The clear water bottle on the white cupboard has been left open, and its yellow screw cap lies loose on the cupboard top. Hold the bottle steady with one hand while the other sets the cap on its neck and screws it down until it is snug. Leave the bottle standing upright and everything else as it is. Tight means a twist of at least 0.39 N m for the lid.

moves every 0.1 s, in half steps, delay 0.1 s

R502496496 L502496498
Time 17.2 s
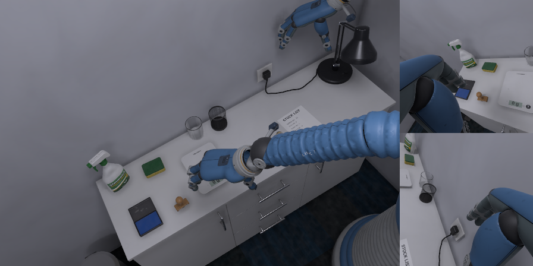C555 R569768531500600500404500528154t526483696i537667699m507668700r478668694e644627459 L480767383500600500596500472154t527517696i537333698m507332700r478331694e594638333

R502496496
Ri501500500m501500500r500484502
Ri503500500m502500500r500434490 L502498496
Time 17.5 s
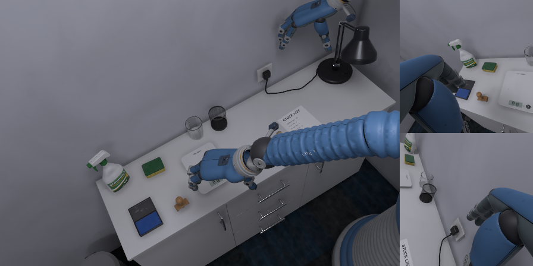C555 R569768531500600500404500528154t526483696i537667699m507668700r478668694e644627459 L480767383500600500596500472154t527517696i537333698m507332700r478331694e594638333

Ri504500500m503500500r502406454
Rm503500500r504418417
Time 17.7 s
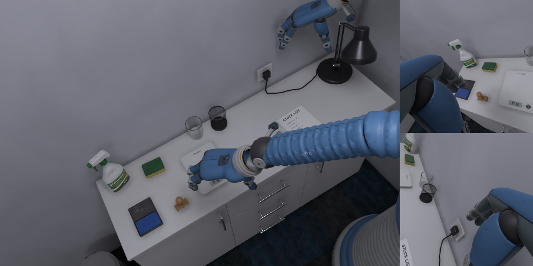C555 R569768531500600500404500528154t526483696i538667699m508668700r478645695e644627459 L480767383500600500596500472154t527517696i537333698m507332700r478331694e594638333

Ri502501500r504462425
Rr502492458
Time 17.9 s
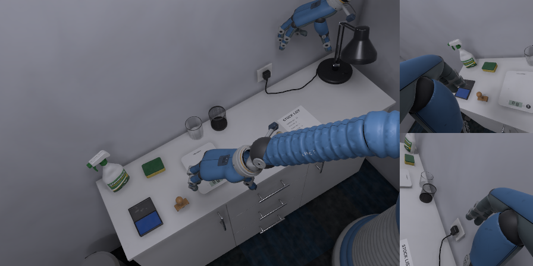C555 R569768531500600500404500528154t526483696i541667699m510668700r480572649e644627459 L480767383500600500596500472154t527517696i537333698m507332700r478331694e593638333

hold
Rt500501500i500496501m500499500r500500497 Lt500499500i500501500m500501500r500501500
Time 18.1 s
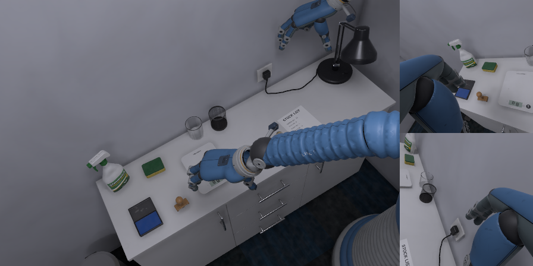C555 R569768531500600500404500528154t526482696i541668698m511668700r482564613e644627459 L480767383500600500596500472154t527517696i537333698m507332700r478331694e593638333

R495504488502502496500t500509502i500488501m500491500 L510500501506500499500t500491502i500509501m500509500r500509500
R488512473501504490500t500513502i500486501m500488500 L519508508512498497500t500489502i500512501m500512500r500512500
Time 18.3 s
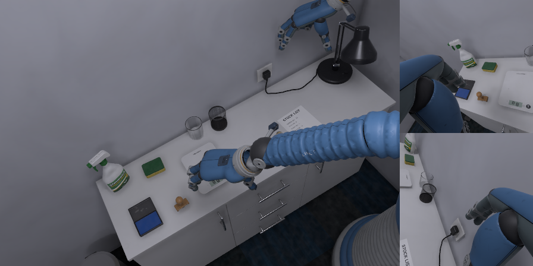C555 R569768531500600500404500528154t526482696i542668698m511668700r482564607e644627459 L480767383500600500596500472154t527517696i537333698m507332700r478331694e593638333

R472528450502508478500t500514502i500488500m500488500e410538430 L536520517524498494500t500484501i500514501m500512500r500512500
R458542429503512468500i500489500m500488500e385554402 L548532524535498491500t500488500i500512500m500512500r500512500
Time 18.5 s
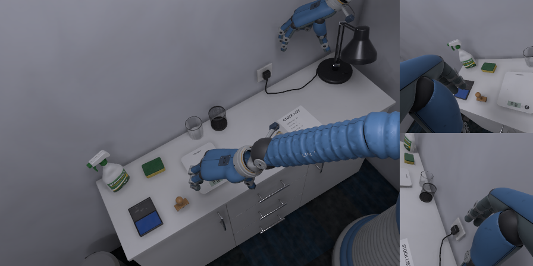C555 R569769530502600500404502529143t526489698i541656700m511660700r482565607e641628457 L481768384500600502596500472143t527510698i537342700m507340700r478339694e593638331

R446558412509516463500i500488500m500488500e375568382 L559540529543498490500t500490499i500512500m500512500r500512500
R439568401515518465500i500488500m500488500e378578366 L565546534549496488500t500489500i500511500m500512500r500512500
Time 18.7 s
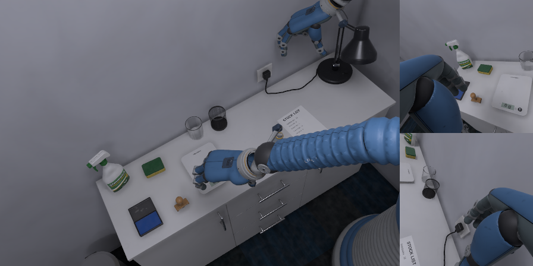C555 R566773525510600500406509532129t526497700i541650700m511653700r482565607e634631449 L484770386502599510596501473126t527500698i537350700m507347699r478346694e591637327

R440578393522514472500t500502498i500489500m500488500e396580371 L570550538549496486500t500488500i500512500m500512500r500512500
R442582393524510480500t500507499i500488500m500488500e417576383 L572554542551496486500t500498500i500501500m500501500r500506500
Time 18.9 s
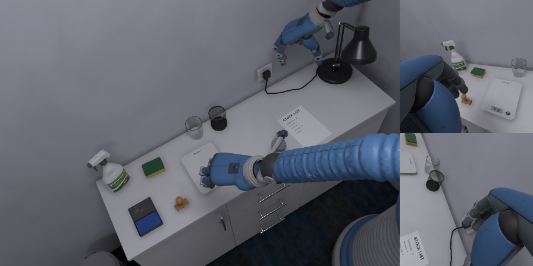C555 R562778517521598501409519537119t527499699i541641700m511645700r482565607e624636439 L489774390504597523596502474113t527495698i537357700m507355699r478354694e587637318

R449586394523506490500t500509499i500488500m500488500e440566409 L572558542551498486500t500490500i500505500m500502500r500506500
R451588396522502498500t500510500i500488500m500488500e454556434 L574562542551498486500t500498500m500504500
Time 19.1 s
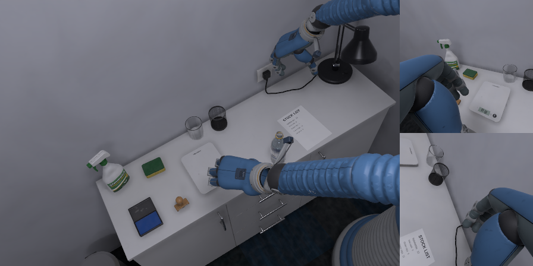C555 R557785509529596507412523542109t527502698i541635700m511638700r482565607e617642427 L495778394507593536597503475101t527489698i537363700m507360700r478361694e581640309

R451590398517498507500t500511500i500488500m500488500 L572568542551498486500t500496500i500504500m500505500r500503500
R453592400513494513500t500512500i500488500m500488500 L572574544553496483500m500505500
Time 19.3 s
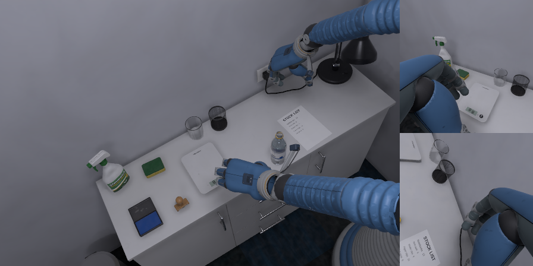C555 R553792501531594512414523545095t527508698i541627700m511630700r482565607e614647420 L501783398509587548597503476097t527485698i537364700m507360700r478363694e573647298

R458594407506490520500t500511500i500488500m500488500 L570580544553496485500t500489500i500506500m500502500e384692388
R462596413498488522500t500511500i500494500m501488500 L568584542551496486500t501478498i500512499m500505499e401692420
